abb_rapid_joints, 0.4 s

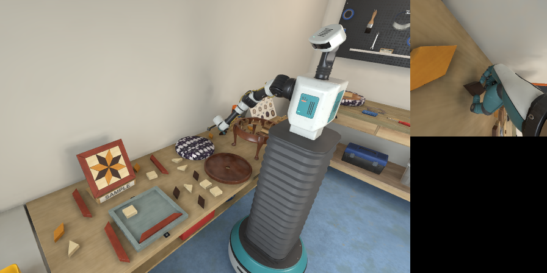R joints -45 50 53 38 -61 94, -198 -690 10, -48 29 -83, -50 -86 0, 19, tips 16 22 106, 17 69 107, 7 43 72, -10 40 64, -21 39 58. Torso joints 448. Base. Camera 1146 327 884, -65 -59 -48, -70 71 7
MoveAbsJ [-44.9,49.6,53.0,38.0,-60.8,93.8], vmax, fine, tool0;
g_MoveTo 19.2;
Set_thumb [16.2,22.1,106.2];
Set_index [17.0,69.1,107.1];
Set_middle [6.5,43.4,72.1];
Set_ring [-9.8,40.3,64.3];
Set_little [-21.1,39.2,57.9];
Set_torso [448.5];
Set_base [0.0,0.0,0.0];

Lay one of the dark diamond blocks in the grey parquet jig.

MoveAbsJ [-51.5,53.0,59.5,41.8,-61.0,97.6], vmax, fine, tool0;
g_MoveTo 4.2;
Set_thumb [17.2,28.1,104.2];
Set_index [18.0,63.2,105.1];
Set_middle [6.5,43.5,67.5];
Set_ring [-9.8,40.3,61.3];
Set_little [-21.0,39.9,54.4];
Set_base [-0.2,-0.1,0.0];
